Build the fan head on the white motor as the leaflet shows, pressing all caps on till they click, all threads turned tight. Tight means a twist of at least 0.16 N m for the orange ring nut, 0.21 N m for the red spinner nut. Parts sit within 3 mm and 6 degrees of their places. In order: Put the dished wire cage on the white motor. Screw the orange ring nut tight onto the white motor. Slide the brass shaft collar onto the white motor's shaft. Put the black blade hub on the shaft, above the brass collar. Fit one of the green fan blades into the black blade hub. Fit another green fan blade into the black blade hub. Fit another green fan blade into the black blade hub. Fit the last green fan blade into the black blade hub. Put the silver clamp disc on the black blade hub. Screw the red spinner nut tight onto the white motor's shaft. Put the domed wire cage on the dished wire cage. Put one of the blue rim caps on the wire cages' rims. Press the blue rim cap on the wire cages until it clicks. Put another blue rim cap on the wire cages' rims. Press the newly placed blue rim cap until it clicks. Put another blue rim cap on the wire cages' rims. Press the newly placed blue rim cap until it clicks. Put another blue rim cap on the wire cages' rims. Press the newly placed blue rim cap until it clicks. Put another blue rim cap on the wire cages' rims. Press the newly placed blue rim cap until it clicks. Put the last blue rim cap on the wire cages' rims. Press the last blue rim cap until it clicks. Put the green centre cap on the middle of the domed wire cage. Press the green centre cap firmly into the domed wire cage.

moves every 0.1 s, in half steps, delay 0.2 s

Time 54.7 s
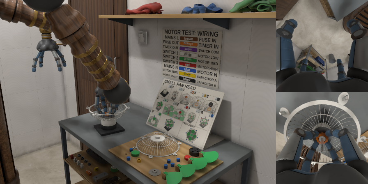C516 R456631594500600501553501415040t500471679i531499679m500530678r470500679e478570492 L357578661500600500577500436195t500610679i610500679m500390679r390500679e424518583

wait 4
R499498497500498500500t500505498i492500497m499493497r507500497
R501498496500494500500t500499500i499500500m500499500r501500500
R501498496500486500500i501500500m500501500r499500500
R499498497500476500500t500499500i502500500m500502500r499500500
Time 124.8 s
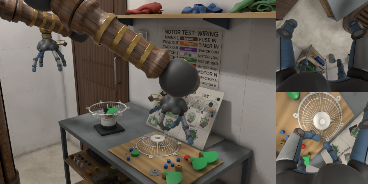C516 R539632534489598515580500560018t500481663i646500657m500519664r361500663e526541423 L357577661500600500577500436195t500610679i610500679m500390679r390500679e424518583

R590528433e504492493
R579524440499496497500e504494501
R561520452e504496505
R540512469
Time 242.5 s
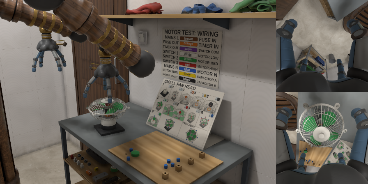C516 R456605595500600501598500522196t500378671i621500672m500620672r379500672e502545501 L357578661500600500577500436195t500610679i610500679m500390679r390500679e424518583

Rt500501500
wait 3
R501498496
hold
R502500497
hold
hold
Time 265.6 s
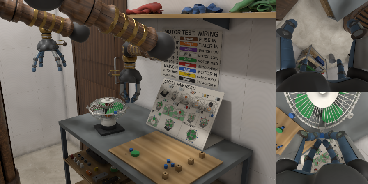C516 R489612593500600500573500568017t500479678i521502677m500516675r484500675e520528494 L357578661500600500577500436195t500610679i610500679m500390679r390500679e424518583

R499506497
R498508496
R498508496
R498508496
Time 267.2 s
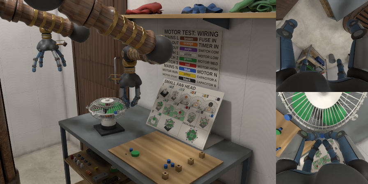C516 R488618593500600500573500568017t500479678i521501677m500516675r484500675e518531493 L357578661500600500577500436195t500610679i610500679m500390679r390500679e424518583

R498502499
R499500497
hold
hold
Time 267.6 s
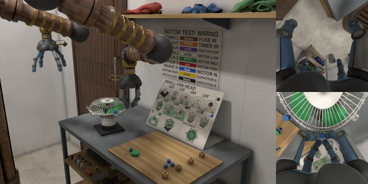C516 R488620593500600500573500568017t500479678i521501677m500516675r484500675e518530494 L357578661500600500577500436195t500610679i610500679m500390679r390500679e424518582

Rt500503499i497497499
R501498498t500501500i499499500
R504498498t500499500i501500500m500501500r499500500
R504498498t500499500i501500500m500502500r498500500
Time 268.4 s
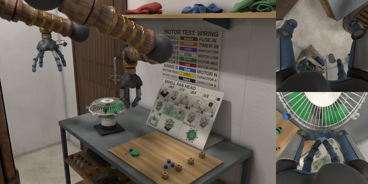C516 R489620593500600500573500568021t500477678i524502677m500517675r482500675e518530494 L357578661500600500577500436195t500610679i610500679m500390679r390500679e424518582

R499482497t500495501i505499502m500510503r491500503
R499480502r493500503
R502484518t500499501m500504502
R507490533
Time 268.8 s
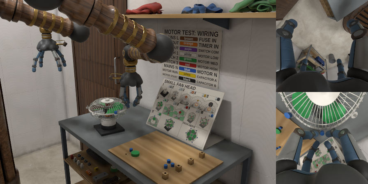C516 R490617593500600501573499568037t500471678i530501678m500527677r473500677e519529493 L357578661500600500577500436195t500610679i610500679m500390679r390500679e424518582

R505500525
R502508508r499500500
R498514499m500501500
R499514494t500499500
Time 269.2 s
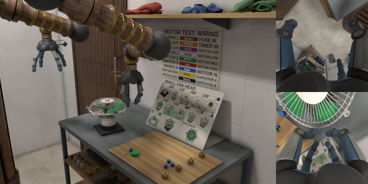C516 R491616598500600500573500568041t500470679i530501679m500530679r470500679e517528498 L357578661500600500577500436195t500610679i610500679m500390679r390500679e424518582

R501518496
R501520498t500496502
R501520498t500495503
Rt500494504
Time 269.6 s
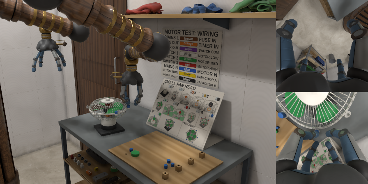C516 R490617598499600500573501568038t500473676i530501679m500531679r470500679e516529498 L357577661500600500577500436195t500610679i610500679m500390679r390500679e424518582

Rt500493504
Rt500492505
R502520497t500491505
hold
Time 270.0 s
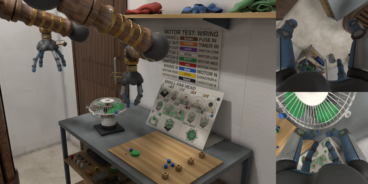C516 R490617598499600499573501568038t500473676i530501679m500531679r470500679e516529498 L357578661500600500577500436195t500610679i610500679m500390679r390500679e424518582

Rt500490505
R502516497t500490506e499500504
R501510496t500489506
R500500493t500489505
R502490489502498497500t500489505
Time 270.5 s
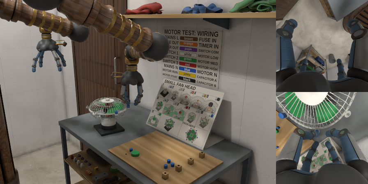C516 R490617598498600499573502568040t500472677i530501679m500531679r470500679e516528499 L357578661500600500577500436195t500610679i610500679m500390679r390500679e424518583

R506480477502490497500t500490504
R511476462501482498500
R522480438501472498500t500504498
R534490417500460500500t500508496e543488432
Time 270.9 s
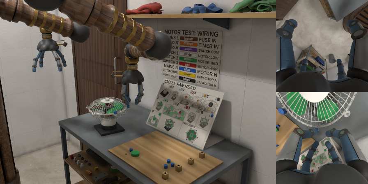C516 R491615597500600500571500570050t500461683i530501679m500531679r470500679e519527496 L357578661500600500577500436195t500610679i610500679m500390679r390500679e424518583

R542502401500452500500e545486417
R548510392497446501500e542488408
R548522388497444501500t500502499e537488405
R548534385497444501500e531490403
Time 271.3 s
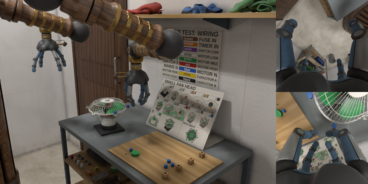C516 R498612580501600501549499587044t500467680i530501679m500531679r470500679e528525481 L357577661500600500577500436195t500610679i610500679m500390679r390500679e424518583

R547544387497444501500e523494405
R547550387497444501500e516494407
R547554387499444502500e514488411
R547556387500444500500
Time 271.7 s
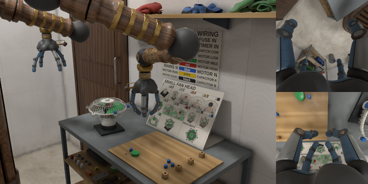C516 R509620556500600501508499600042t500469679i530501679m500531679r470500679e536523458 L357577661500600500577500436195t500610679i610500679m500390679r390500679e424518583

R545556389498444499500
R545554389498444499500
R543552392497446501500e503478435
R540548400500450500500e502476446
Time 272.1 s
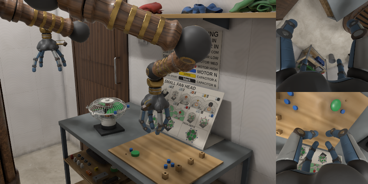C516 R520632532500600501465500594042t500469679i530501679m500531679r470500679e538520437 L357577661500600500577500436195t500610679i610500679m500390679r390500679e424518583

R533538418500458500500
R524528439498468499500
R516516462498482499500
R506508480500492500500
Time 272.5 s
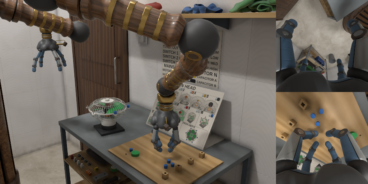C516 R530643511500600501433499574042t500469679i530501679m500531679r470500679e539515423 L357577661500600500577500436195t500610679i610500679m500390679r390500679e424518583

R499502494500496500500
hold
hold
hold
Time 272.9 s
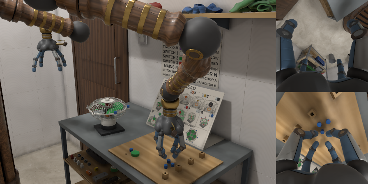C516 R532646505500600501426500567042t500469679i530501679m500531679r470500679e539514420 L357577661500600500577500436195t500610679i610500679m500390679r390500679e424518583

hold
hold
R494496501
hold
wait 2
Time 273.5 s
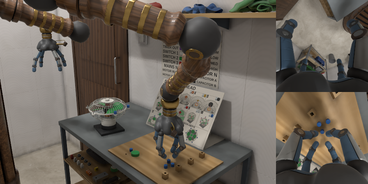C516 R532645505500600500426500567042t500469679i530501679m500531679r470500679e539514420 L357577661500600500577500436195t500610679i610500679m500390679r390500679e424518583

R497502501
R497506501
R497514501
R497518501
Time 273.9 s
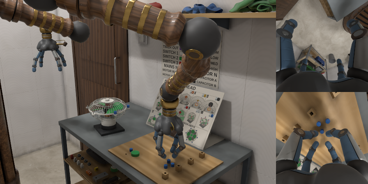C516 R532646506500600500426500567042t500469679i530501679m500531679r470500679e539514420 L357577661500600500577500436195t500610679i610500679m500390679r390500679e424518583

R497520501
R498518499
R498514499
R498508499
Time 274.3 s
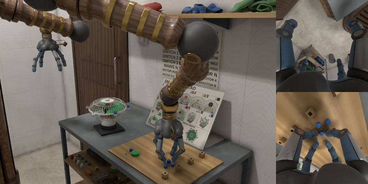C516 R532650506500600500426500567042t500469679i530501679m500531679r470500679e538517421 L357577661500600500577500436195t500610679i610500679m500390679r390500679e424518583

hold
hold
Rt500505500i495499500m500495500r505500500
Rt500511500i489499500m500489500r511500500
Rt500512500i488499500m500488500r512500500
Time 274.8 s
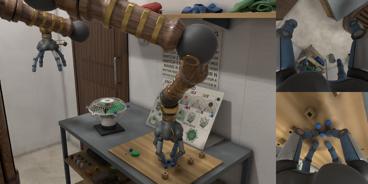C516 R532652506500600500426500567042t500469679i530501679m500531679r470500679e537519422 L357577661500600500577500436195t500610679i610500679m500390679r390500679e424518583

Rt500502499i496500499m500497499r503500499
Rt500503497i492500495m500494496r506500496
Rt500503497i492499495r505500496
Rt500505498m500495498
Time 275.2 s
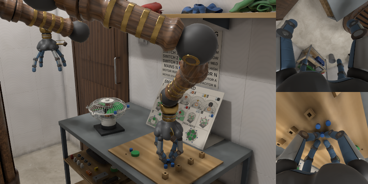C516 R532652505500600500426500567023t500479679i524500680m500521679r480500679e537518422 L357577661500600500577500436195t500610679i610500679m500390679r390500679e424518583

Ri496497499
hold
Rt500504498i497495499r501500500
Ri496495498
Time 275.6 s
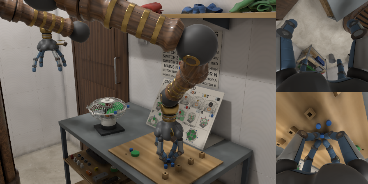C516 R532652506500600500426500567019t500479678i520503677m500517676r484500675e537519422 L357577661500600500577500436195t500610679i610500679m500390679r390500679e424518583

R497496501
R497494501
R497486501
R496476502
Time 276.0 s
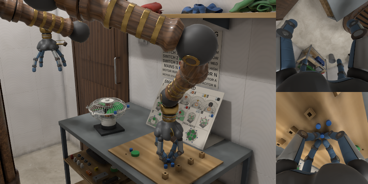C516 R532652506500600500426500567018t500479678i521502678m500516676r485500675e537519422 L357577661500600500577500436195t500610679i610500679m500390679r390500679e424518583

R492464512500502500500
R484452523500504500500
R477444545498506499500t500504498i496494498e513478535
R465440570500510500500e514482558
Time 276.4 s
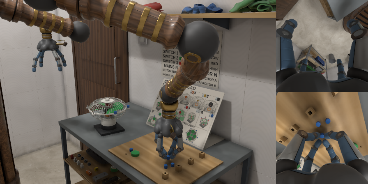C516 R531647507500600501426500568018t500479678i521502678m500516676r485500675e538516421 L357577661500600500577500436195t500610679i610500679m500390679r390500679e424518583

R453438592499514502500
R447438602497516501500
R445438608500516500500
R444438609501516498500e499502598
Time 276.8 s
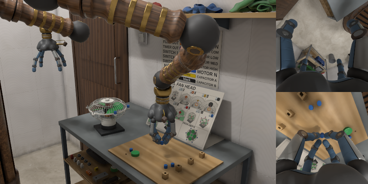C516 R525635521500600500432500573018t500479678i521501678m500516676r485500675e541513431 L357577661500600500577500436195t500610679i610500679m500390679r390500679e424518583

R444438609500516500500e497494606
R444438609500516500500e492490610
R446442610500516500500e484494610
R446446610502516501500e478496608
